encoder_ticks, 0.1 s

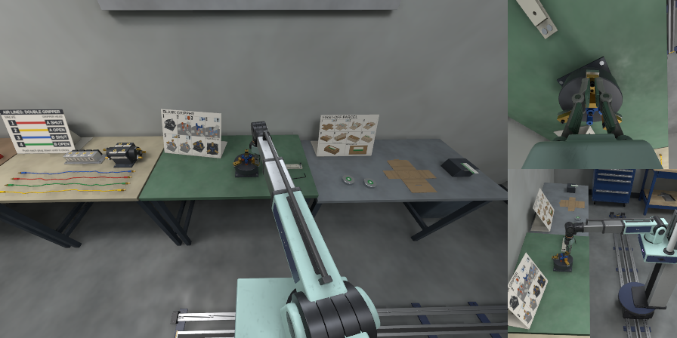R joints -11 91 135 135 0 -91 -55, 768 134 109, 0 0 -100, -91 41 0, 8. Torso joints 691. Base. Head -1 47. Camera 35 169 821, 68 -1 -73, -2 -100 0
1928,3086,135,135,2049,1010,1422,8,691,0,0,2048,2038,2581

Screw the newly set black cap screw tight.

1928,3086,135,135,2049,1011,1838,0,691,0,0,2048,2039,2580
